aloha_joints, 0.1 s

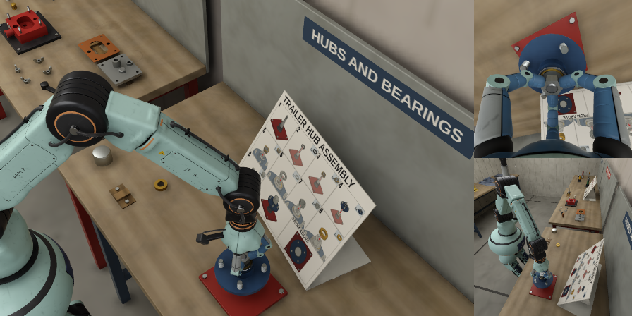R joints 38 35 95 4 46 -78, 416 -333 126, 0 -1 -100, 80 60 0, 22, tips 0 -21 131, 16 9 132, -16 8 132. Torso joints 309. Base. Camera 0 -876 1242, 40 54 -75, 80 -60 -1
[0.667, 0.602, 1.653, 0.073, 0.807, -1.355, 0.16, 0.000, -0.021, 0.131, 0.016, 0.009, 0.132, -0.016, 0.008, 0.132, 0.309, 0.000, 0.000, 0.000]

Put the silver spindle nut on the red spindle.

[0.669, 0.606, 1.650, 0.069, 0.810, -0.865, 0.06, 0.000, -0.005, 0.120, -0.006, -0.004, 0.113, 0.007, -0.005, 0.112, 0.309, 0.000, 0.000, 0.000]
